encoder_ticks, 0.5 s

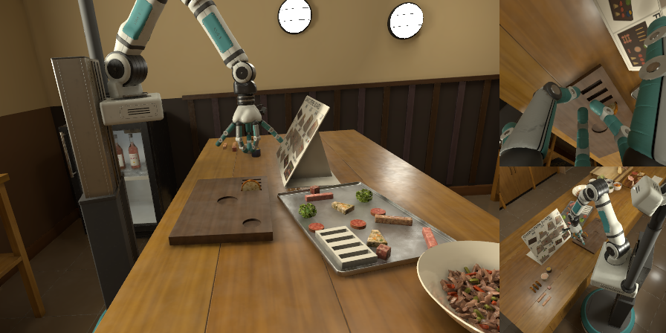R joints 31 30 120 -6 30 81, 438 -243 132, -1 -5 -100, -30 -95 5, 24, tips 0 -20 147, 112 -37 129, 12 16 146, -12 16 147, -113 -37 129. Torso joints 878. Base. Camera 163 -1274 402, 24 92 -30, 96 -27 -7
2404,2384,3416,1983,2384,2968,24,0,-20,147,112,-37,129,12,16,146,-12,16,147,-113,-37,129,878,0,0,2048

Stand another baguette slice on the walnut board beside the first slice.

2215,2369,3446,1949,2381,3188,28,0,-22,147,112,-37,129,13,18,146,-13,17,147,-113,-37,130,878,0,0,2048
